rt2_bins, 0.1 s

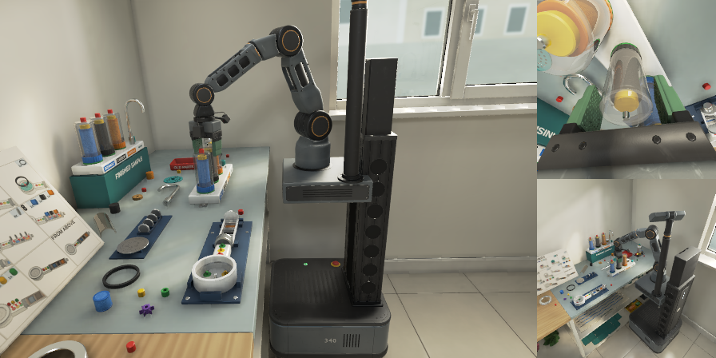R 433 183 143, 0 1 -100, -92 39 0, 66. Base. Camera 166 1244 427, 5 -94 -35, -100 -4 -4

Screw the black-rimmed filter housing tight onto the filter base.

0 128 129 128 128 128 170 75 128 128 128
